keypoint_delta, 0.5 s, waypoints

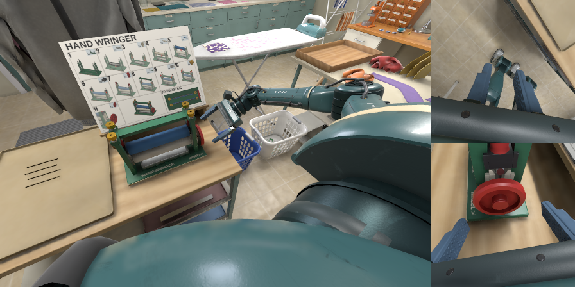R -24 461 497, -80 55 -23, -43 -26 86, 104. L -420 261 -3, -1 100 -1, 46 1 89, 32. Base. Head -35 48. Camera 548, 0 74 67, 100 0 0

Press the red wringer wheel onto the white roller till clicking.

R553403477501500500501500500 L500500500 B500500500 E501500
